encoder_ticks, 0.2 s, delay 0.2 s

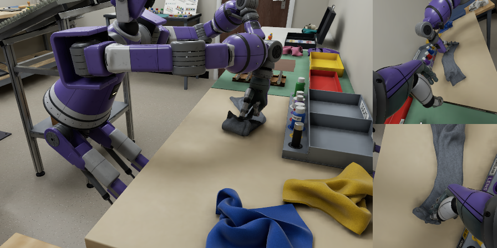R joints 130 4 -98 59 93 -105 -18, 543 -61 42, -25 -80 -55, 16 52 -84, 0, tips 14 39 126, 22 49 125, 8 51 125, -10 43 55. L joints 102 64 -36 100 100 -90 -21, 505 279 152, 0 0 -100, -57 82 0, 42, tips 15 -18 124, 24 -75 125, 6 -76 125, -10 -40 66. Torso joints 298. Base. Camera 665 -950 455, -30 84 -45, 94 33 0
3530,2089,931,2722,3101,853,1838,0,14,39,126,22,49,125,8,51,125,-10,43,55,3206,2778,1641,3190,3184,1020,1814,42,15,-18,124,24,-75,125,6,-76,125,-10,-40,66,298,0,0,2048

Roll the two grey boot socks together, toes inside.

3527,2086,933,2720,3100,856,1839,1,18,73,111,19,34,119,5,38,118,-10,42,56,3205,2778,1642,3190,3184,1021,1814,42,15,-18,124,24,-75,125,6,-76,125,-10,-41,66,298,0,0,2048
